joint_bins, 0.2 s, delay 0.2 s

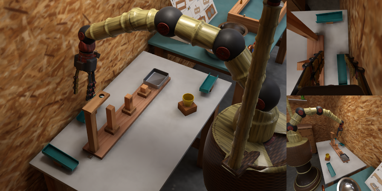R joints -20 42 30 48 21 61 -99, 717 339 208, -11 30 -95, 95 31 -1, 64. Torso joints 265. Base. Camera -448 1014 1415, 54 -49 -68, -67 -74 0

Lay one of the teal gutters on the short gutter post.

135 144 125 118 125 127 119 124 128 128 128 128
